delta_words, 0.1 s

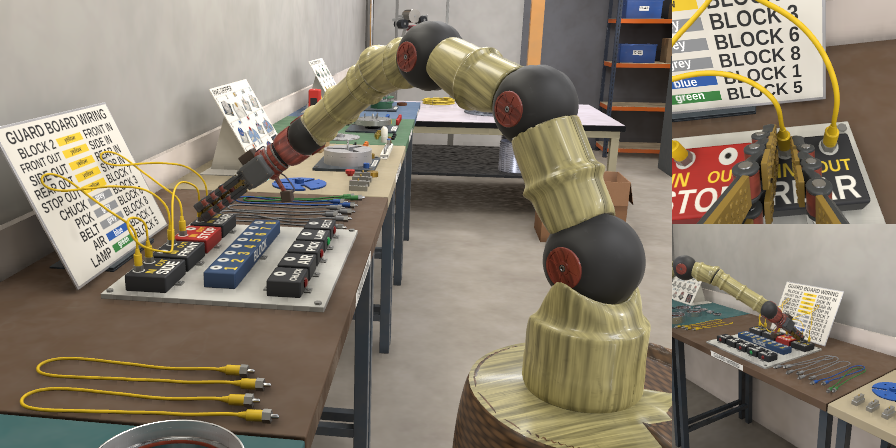R -276 392 1542, -79 60 12, 18 4 98, 13. Base. Camera 1322, 0 27 96, 100 -1 0

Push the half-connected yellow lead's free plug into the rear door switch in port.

R right 1 up 2 near 1 tipaway 0 open 11 B500500500
